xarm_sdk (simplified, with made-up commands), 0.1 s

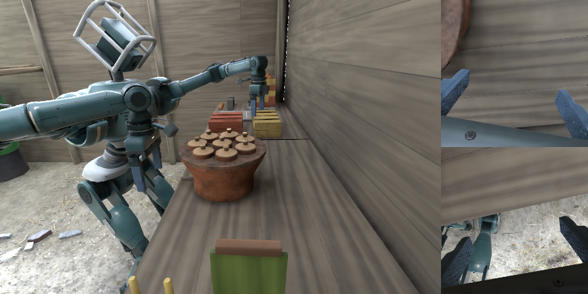R 379 -272 225, 0 0 -100, 33 -94 0, 110. L 490 346 261, 0 -1 -100, 1 100 -1, 110. Base. Camera 800 -687 527, -41 83 -38, 90 43 -5
right.set_servo_cartesian([379.4, -272.0, 225.3, -179.8, -0.2, 19.5])
right.set_gripper_position(846)
left.set_servo_cartesian([490.4, 346.5, 260.7, -179.7, 0.0, 179.7])
left.set_gripper_position(848)
base.move(0.0, 0.0, 0.0)

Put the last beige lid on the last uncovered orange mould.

right.set_servo_cartesian([379.5, -272.0, 225.1, -179.8, -0.1, 19.5])
left.set_servo_cartesian([491.7, 359.5, 260.9, -179.9, 0.3, 179.9])
base.move(0.1, -0.1, 0.0)
